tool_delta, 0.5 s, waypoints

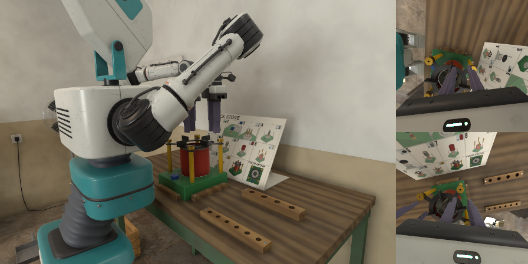R 59 157 890, 0 100 0, 34 0 -94, 35. L -41 173 1003, 0 100 1, 51 -1 86, 35. Base. Camera 398, -1 18 98, 100 3 0

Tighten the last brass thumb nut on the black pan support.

R529489535500501475500 L517451489501500459500 B500500500
